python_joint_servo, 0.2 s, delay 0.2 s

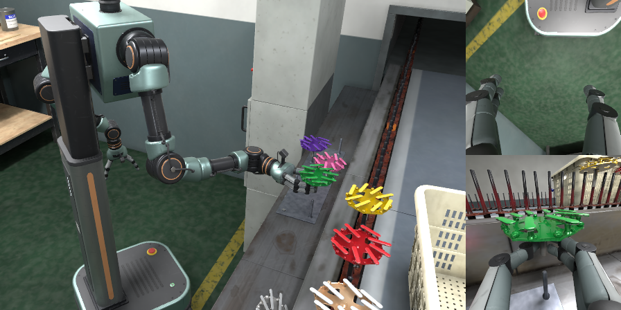R joints -7 19 91 107 69 7, 458 -566 957, 36 -93 -1, -93 -36 0, 8, tips 0 -13 145, 12 12 146, -12 12 147. L joints -46 8 94 1 -42 4, 99 302 619, 10 7 -99, -99 3 -10, 126, tips 0 75 146, 12 -74 147, -12 -74 147. Torso joints 778. Base. Camera -338 -1351 1714, 46 72 -52, 85 -52 3
right.servo_j([-0.125, 0.326, 1.586, 1.859, 1.205, 0.118])
right.gripper.move(0.008)
right.move_thumb(0.000, -0.013, 0.145)
right.move_index(0.012, 0.012, 0.146)
right.move_middle(-0.012, 0.012, 0.147)
left.servo_j([-0.805, 0.145, 1.638, 0.025, -0.736, 0.064])
left.gripper.move(0.126)
left.move_thumb(0.000, 0.075, 0.146)
left.move_index(0.012, -0.074, 0.147)
left.move_middle(-0.012, -0.074, 0.147)
torso.move(0.778)
base.move(0.000, 0.000, 0.000)

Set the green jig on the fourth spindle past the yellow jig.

right.servo_j([-0.155, 0.582, 1.772, 2.147, 1.308, -0.013])
right.gripper.move(0.000)
right.move_thumb(0.000, 0.001, 0.139)
right.move_index(0.012, 0.000, 0.142)
right.move_middle(-0.012, 0.000, 0.142)
left.servo_j([-0.805, 0.145, 1.637, 0.025, -0.735, 0.064])
